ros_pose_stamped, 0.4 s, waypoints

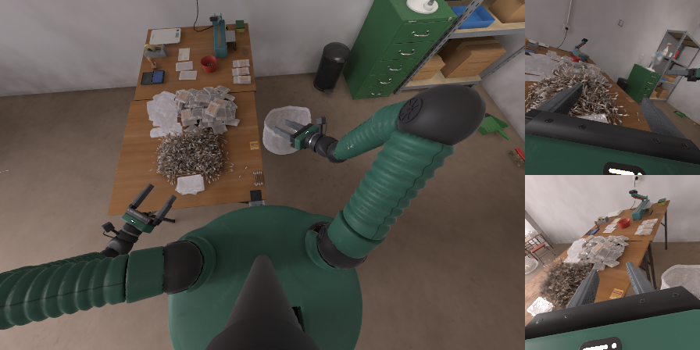R 528 -141 250, 74 56 -37, 56 -82 -13, 53. L 318 371 187, 85 -53 -7, -52 -85 13, 110. Base. Camera 87 -5 858, 36 -4 -93, -12 -99 0
right_pose: {position: {x: 0.5281, y: -0.1415, z: 0.2496}, orientation: {x: -0.801, y: -0.208, z: -0.518, w: 0.217}}
right_gripper: {position: 0.0527}
left_pose: {position: {x: 0.3184, y: 0.3713, z: 0.1865}, orientation: {x: 0.715, y: -0.154, z: 0.641, w: 0.231}}
left_gripper: {position: 0.1100}
base: {forward: 0.0000, left: 0.0000, turn_left: 0.000}

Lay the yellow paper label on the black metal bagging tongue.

right_pose: {position: {x: 0.5952, y: -0.0975, z: 0.1997}, orientation: {x: -0.915, y: -0.145, z: -0.347, w: 0.144}}
left_pose: {position: {x: 0.3183, y: 0.3715, z: 0.1865}, orientation: {x: 0.715, y: -0.155, z: 0.642, w: 0.231}}
base: {forward: -0.0001, left: 0.0001, turn_left: 0.000}
